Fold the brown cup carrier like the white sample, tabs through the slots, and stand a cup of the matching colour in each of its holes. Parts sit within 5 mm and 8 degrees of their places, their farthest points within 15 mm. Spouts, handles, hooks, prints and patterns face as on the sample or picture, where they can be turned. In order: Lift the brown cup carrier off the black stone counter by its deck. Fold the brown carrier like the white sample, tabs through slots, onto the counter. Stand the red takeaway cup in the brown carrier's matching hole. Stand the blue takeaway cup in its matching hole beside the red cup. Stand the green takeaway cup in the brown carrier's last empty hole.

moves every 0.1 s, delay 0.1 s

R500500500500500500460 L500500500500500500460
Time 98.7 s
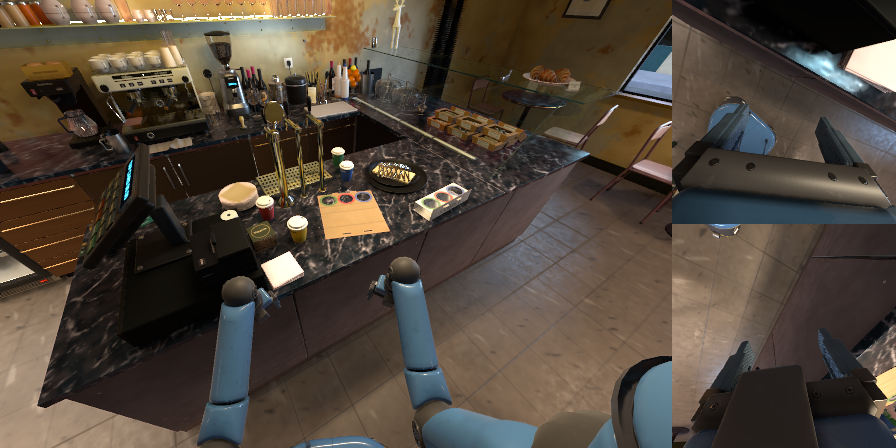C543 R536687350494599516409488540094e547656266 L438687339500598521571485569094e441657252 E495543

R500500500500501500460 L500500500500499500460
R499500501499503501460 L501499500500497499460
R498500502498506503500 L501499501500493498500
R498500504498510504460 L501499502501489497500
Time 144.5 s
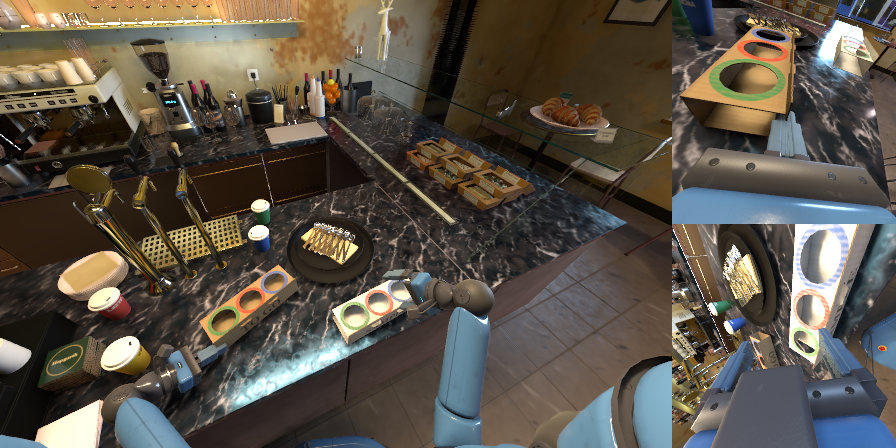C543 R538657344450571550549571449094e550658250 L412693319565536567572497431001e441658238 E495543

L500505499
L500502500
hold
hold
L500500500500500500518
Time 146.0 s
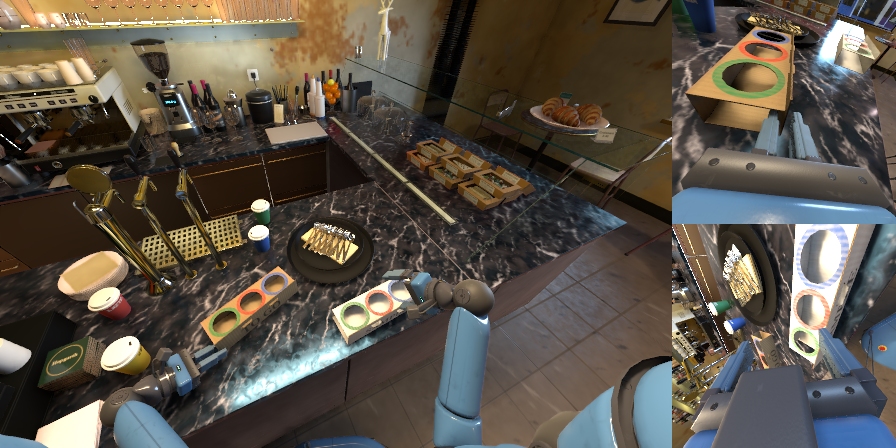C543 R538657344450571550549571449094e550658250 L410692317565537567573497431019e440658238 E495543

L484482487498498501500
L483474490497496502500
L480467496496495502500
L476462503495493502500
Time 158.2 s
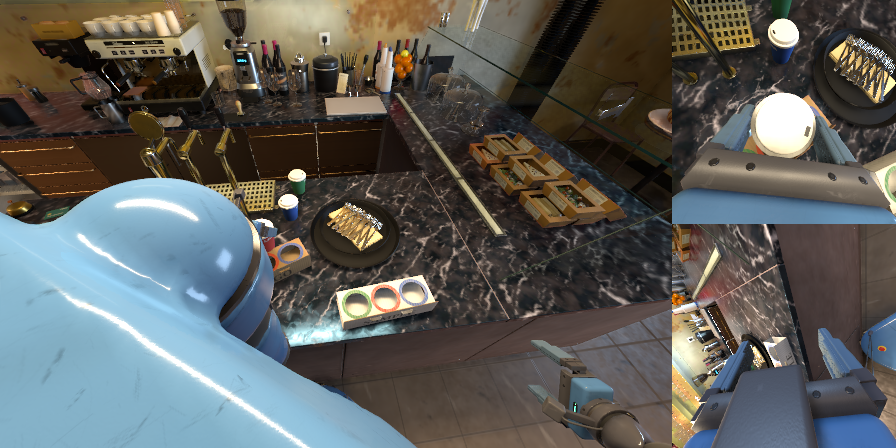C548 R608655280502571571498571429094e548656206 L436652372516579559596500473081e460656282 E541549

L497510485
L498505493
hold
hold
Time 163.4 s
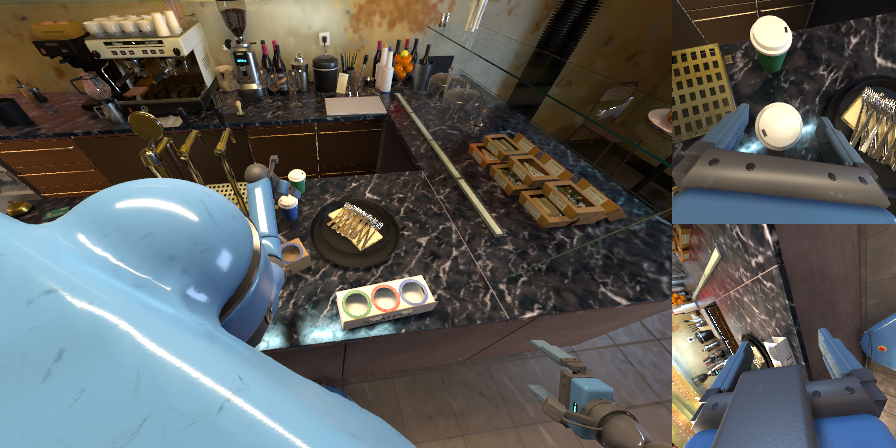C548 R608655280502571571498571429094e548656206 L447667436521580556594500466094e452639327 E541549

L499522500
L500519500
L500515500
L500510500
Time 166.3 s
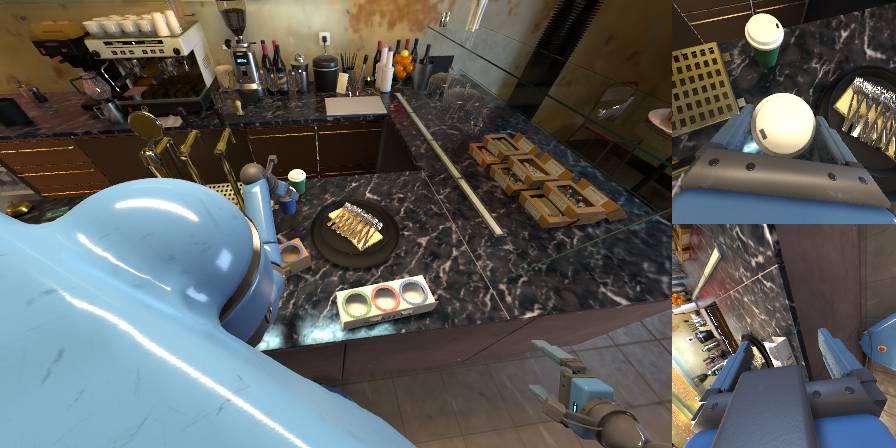C548 R608655280502571571498571429094e548656206 L449656425523580555592501461082e452642322 E541549

L507481457500503500500
L507489453500503500500
L507496451500503499500
L507501451500503499500
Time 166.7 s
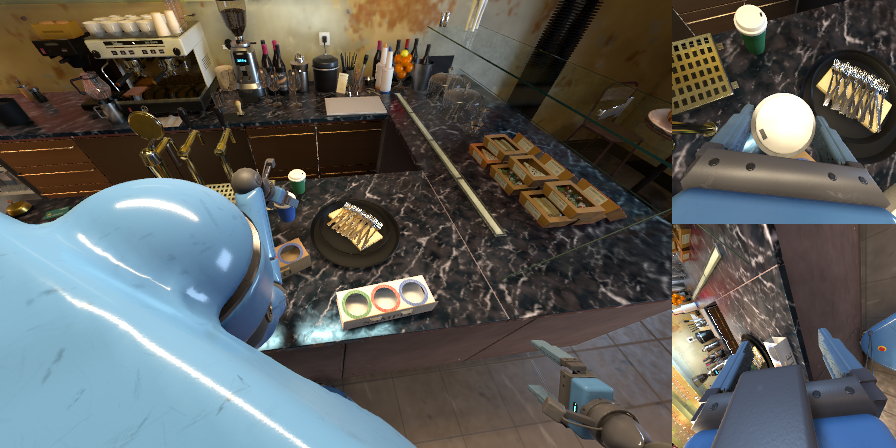C548 R608655280502571571498571429094e548656206 L451651408525580555590501457082e453647313 E541549

L507506451499504500500
L507509453499504500500
L507510459
L506510466500502500500
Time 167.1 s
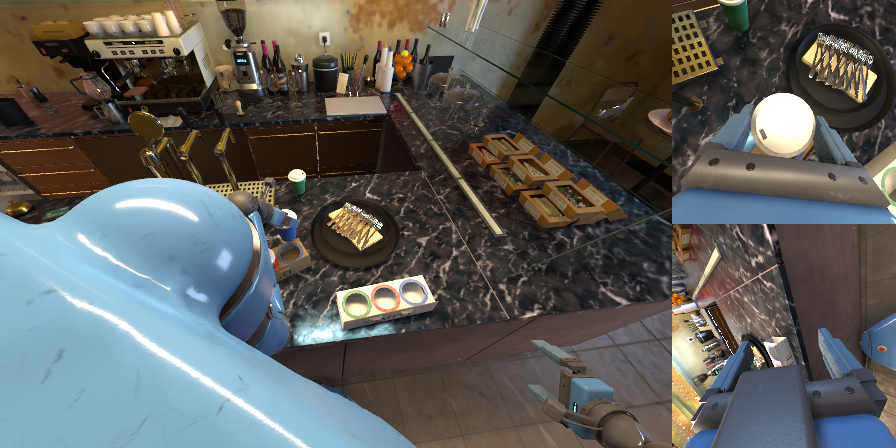C548 R608655280502571571498571429094e548656206 L454654385528580553588500453082e458654293 E541549

L504508475
L502505484500501500500
L501502493
hold
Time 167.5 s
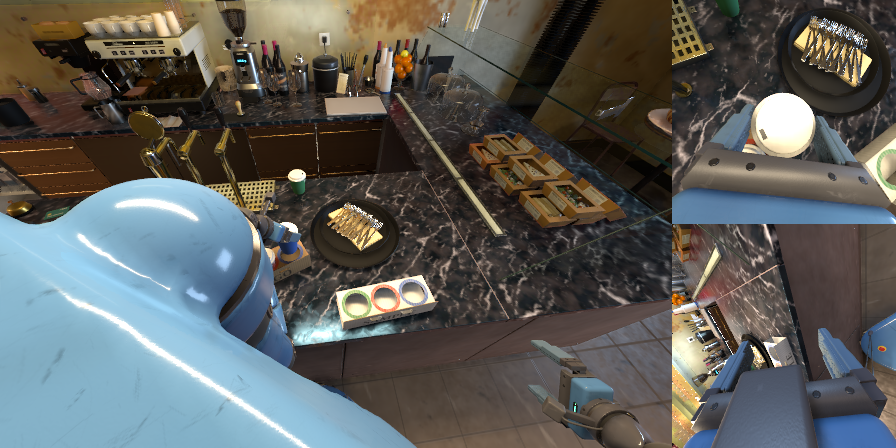C548 R608655280502571571498571429094e548656206 L456656378528580553587501452082e460656285 E541549

hold
L500503500
L500506499
L499512499
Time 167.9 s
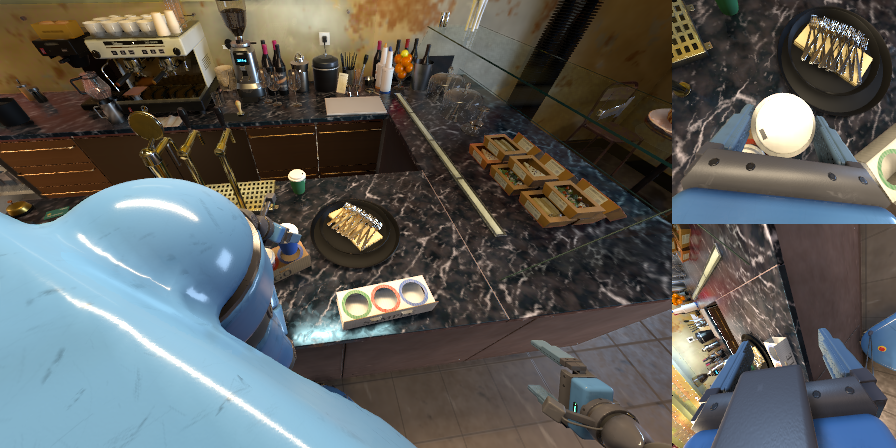C548 R608655280502571571498571429094e548656206 L456658377529580552587501451082e460656284 E541549

L499517499
L500521499
L500524500
L499523500
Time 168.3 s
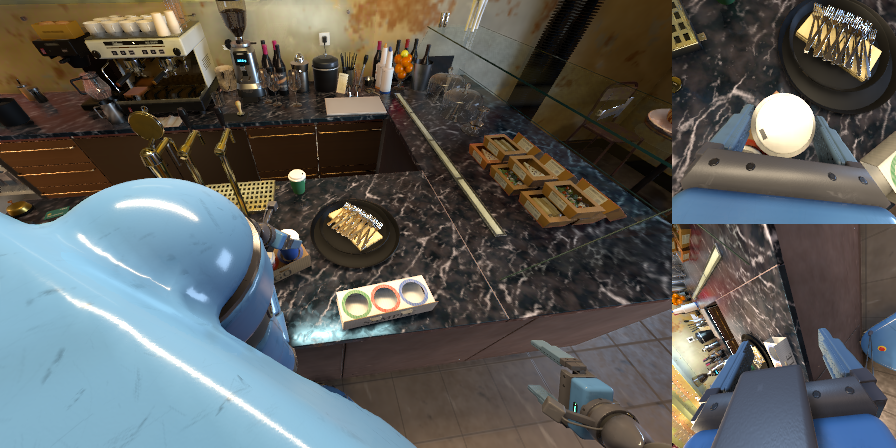C548 R608655280502571571498571429094e548656206 L456666377529580552587501451082e462656280 E541549

L499521499
L500517499
L500511500
L500507499
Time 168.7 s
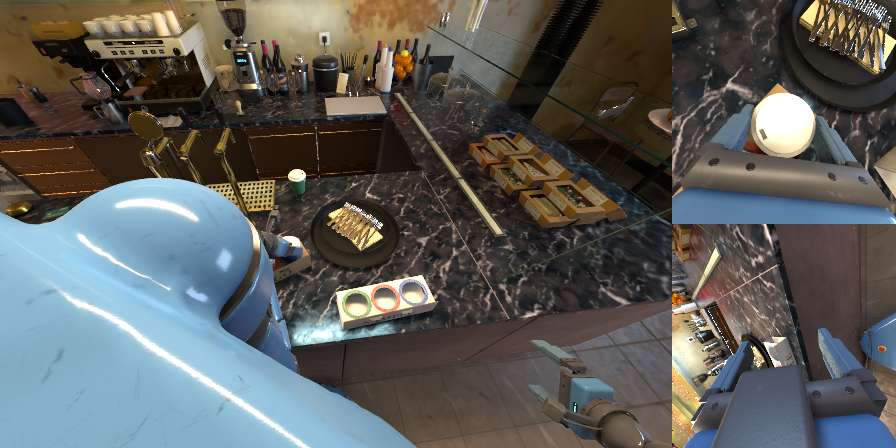C548 R608655280502571571498571429094e548656206 L455675378529580553587501451082e463656276 E541549

L500504499500500500512
L500502500
hold
hold
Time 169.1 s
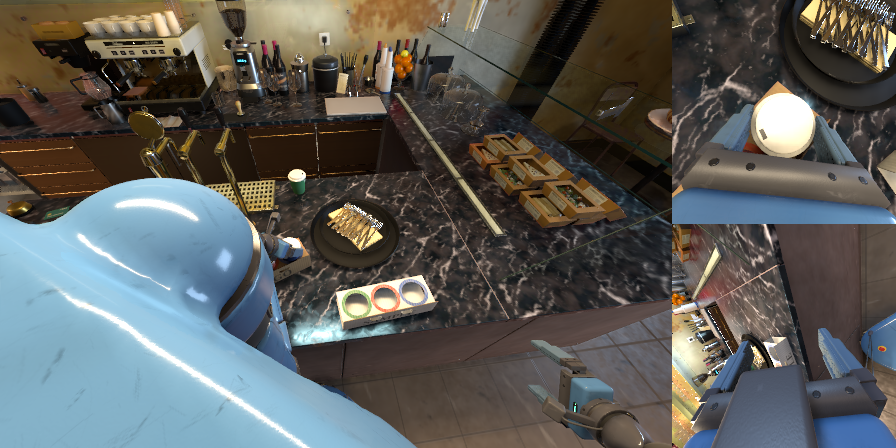C548 R608655280502571571498571429094e548656206 L455677378529580553587501451082e463656276 E541549

hold
hold
L500498500
L500494500
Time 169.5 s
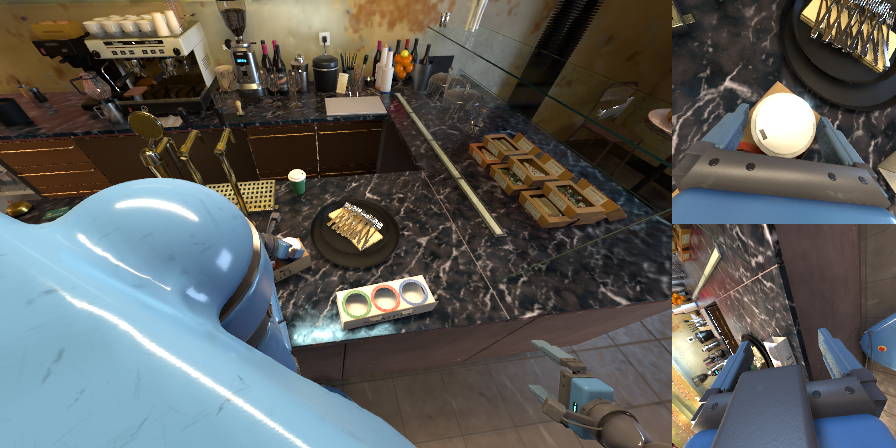C548 R608655280502571571498571429094e548656206 L455677377529580553587501451094e463656275 E541549

L500489500
L500482504
L500475509500499499500
L499471519501498499500
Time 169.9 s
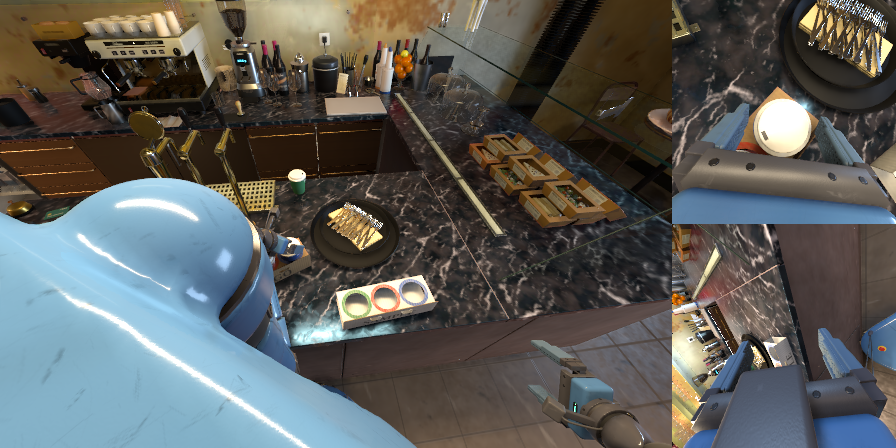C548 R608655280502571571498571429094e548656206 L455669380529580553588500452094e462656280 E541549

L498471529502498499500
L498474539502497499500
L498477546502496499500
L499479550503496499500
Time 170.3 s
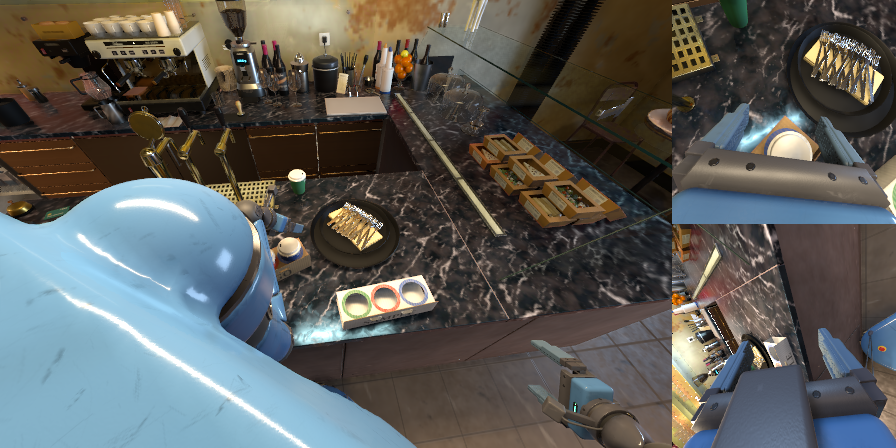C548 R608655280502571571498571429094e548656206 L455657396527578556590500456094e457653297 E541549

L498481551503496499500
L498482551503496499500
L498482551503496499500
L498482551503496499500
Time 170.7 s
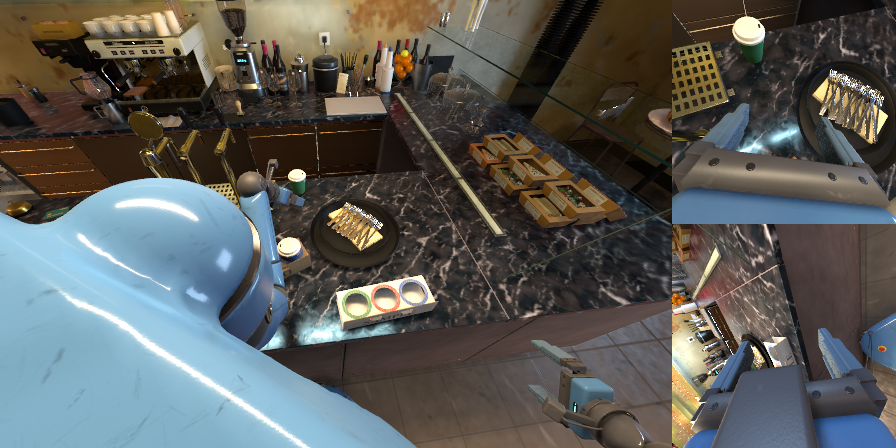C548 R608655280502571571498571429094e548656206 L454650416525576560592500461094e455648312 E541549

L498483551503496499500
L497484551503495499500
L497484552503495499500
L498484552504496500500
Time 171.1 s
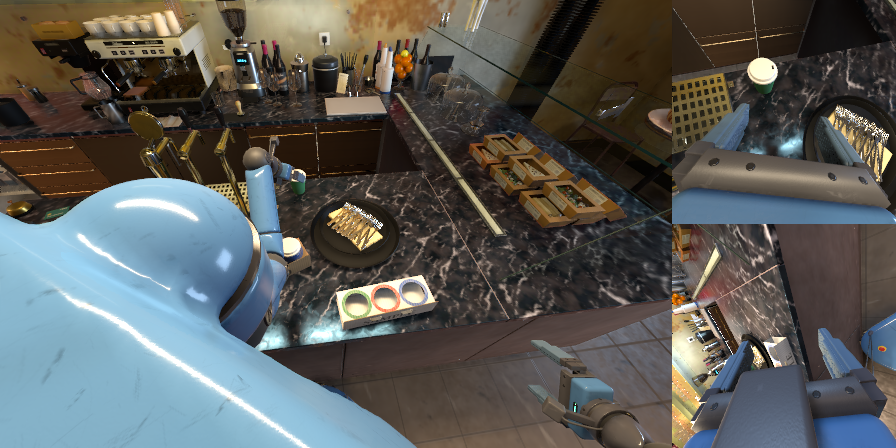C548 R608655280502571571498571429094e548656206 L453642442522572565595500468094e453634333 E541549

L497484551504496500500
L497484551503496499500
L497485551503496499500
L497487547503496499500
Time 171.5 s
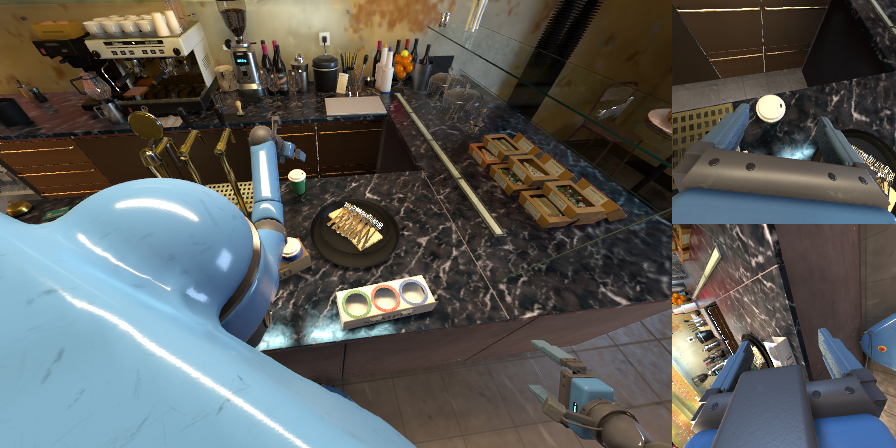C548 R608655280502571571498571429094e548656206 L452635465519569569596500473094e452617349 E541549

L498488541503496499500
L498491530502497499500
L498494518501498500500
L499497508
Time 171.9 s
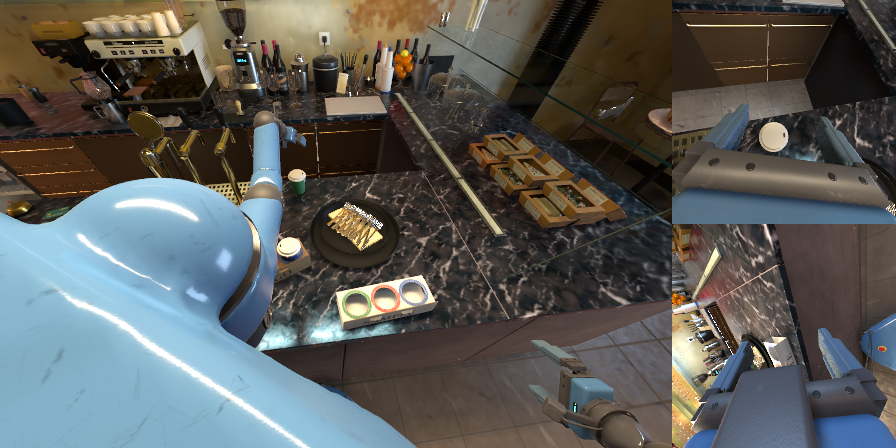C548 R608655280502571571498571429094e548656206 L452631479517568572597499477094e452603357 E541549

hold
hold
hold
R500500500 L500501500
R500503500e500504500 L500504500e500504500
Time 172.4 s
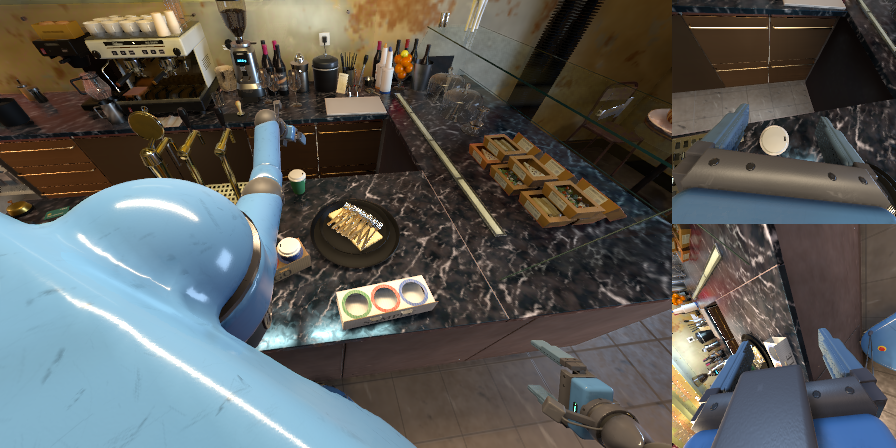C548 R608655280502571571498571429094e548656206 L452630480517567572597500478094e452600359 E541549

R500510500e500510500 L500510500e500511500
R500517500e500517500 L500516500e500517500
R500522500e499520499 L500522500e500521500
R500526500e497521498 L500526500e500522499
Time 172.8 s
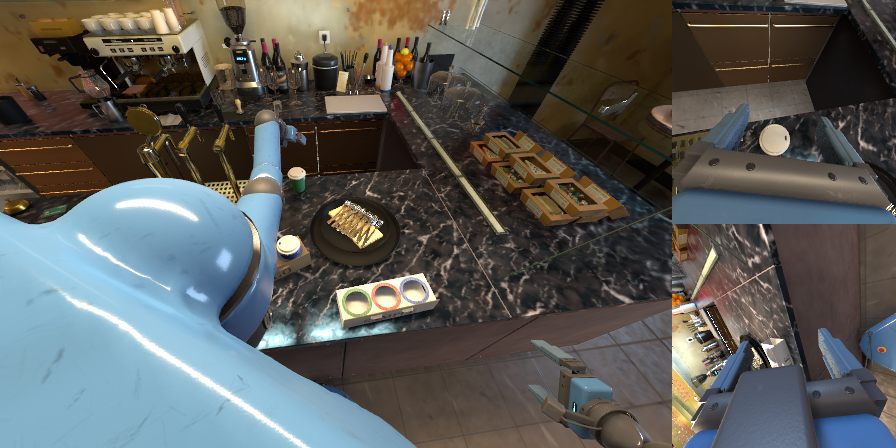C548 R608655280502571571498571429094e548657206 L452631480517567572597500478094e452601359 E541549

R500523500e498520499 L500524500e500522499
R500519499e500520500 L500519500e500520500
R500518499e501520500 L500518500e500520500
R500520500e500520500 L500520500e500521500
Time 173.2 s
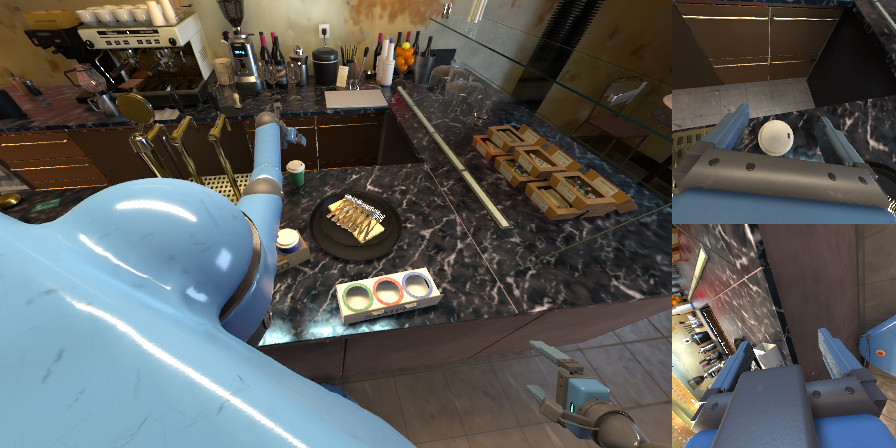C548 R608657280502571571498571429094e547657205 L452632480517567572597500478094e452601359 E541549

R500520500e500520500 L500519500e500521500
R500520500e500520500 L500519500e500521500
R500520500e500520500 L500520500e500521500
R500520500e500520500 L499520500e500521500
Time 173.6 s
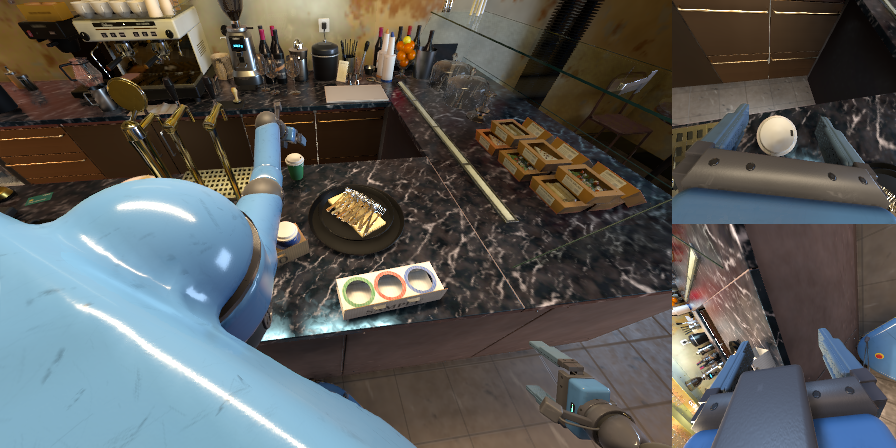C548 R608657280502571571498571429094e547657205 L452632480517567572597500478094e452601359 E541549

R500518500e501520501 L500517500e500521500
R500512499e503520502 L500512500e500519500
R500506499e503511501 L500506500
R500501500
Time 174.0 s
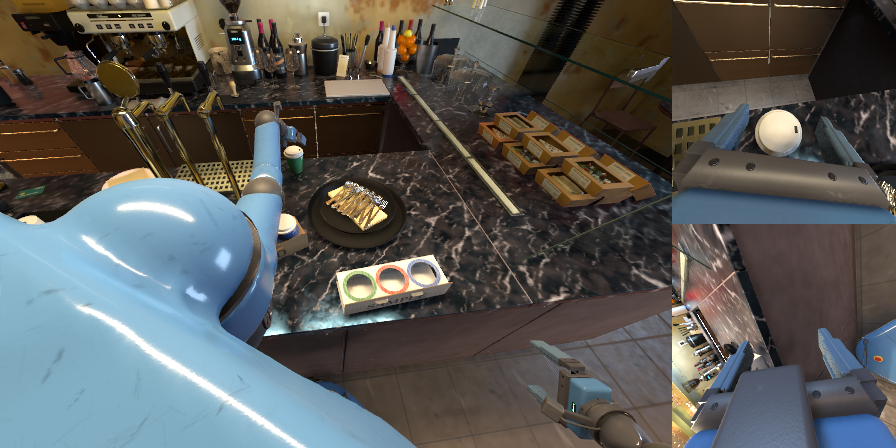C548 R608655280502571571498571429094e548656206 L452631480517567572597500478094e452599359 E541549

hold
hold
hold
L500503500
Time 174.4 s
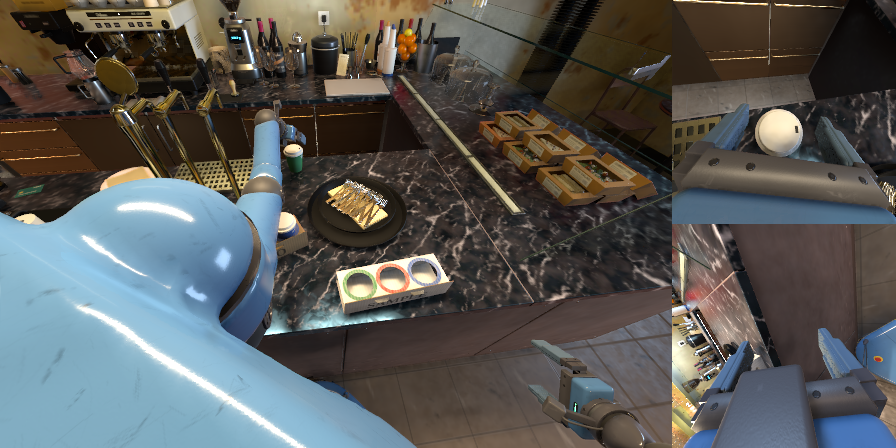C548 R608655280502571571498571429094e548656206 L452631480517567572597500478094e452599359 E541549

L500507500
L500512500501500500500
L500515499
L501518499
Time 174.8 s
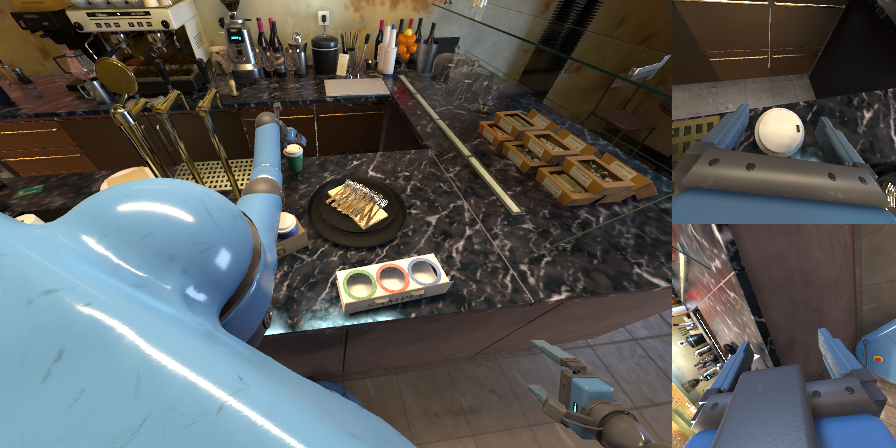C548 R608655280502571571498571429094e548656206 L452634480517567573597500478094e452601358 E541549

L501519500500499500500
L500517500
L500514500
L500509500
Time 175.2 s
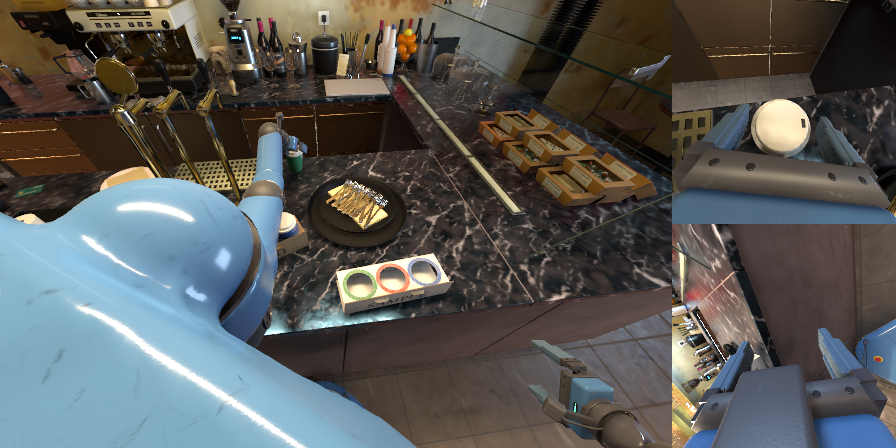C548 R608655280502571571498571429094e548656206 L452642480516567573598500479094e453601358 E541549

L500504500
L500502499
hold
hold
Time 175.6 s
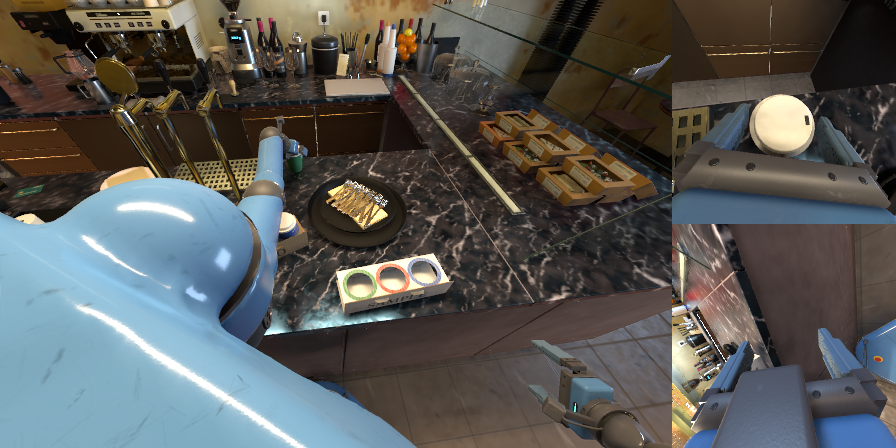C548 R608655280502571571498571429094e548656206 L452644480516567573598500479094e453601358 E541549

L500499500500500500497
hold
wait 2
L499500500500500500497
L499500500500500500497
